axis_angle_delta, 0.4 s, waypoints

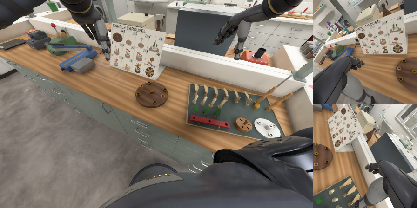R 433 -386 327, 0 0 -100, 100 0 0, 96, tips 15 -12 123, 21 106 124, 4 106 125, -13 107 122, -28 104 102. L 546 40 334, 0 0 -100, -100 0 0, 96, tips 15 12 123, 21 -106 124, 4 -106 125, -13 -107 122, -28 -104 102. Base. Head -16 53. Camera 121 -22 521, 57 -17 -80, -28 -96 0

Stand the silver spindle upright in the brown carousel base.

right position: 0.1 0.2 0.0; rotation: -0.96 0.29 0.00 0.1
left position: 0.0 0.2 0.0; rotation: -0.92 -0.39 0.04 0.1
base: 0.0 0.0 -5.8
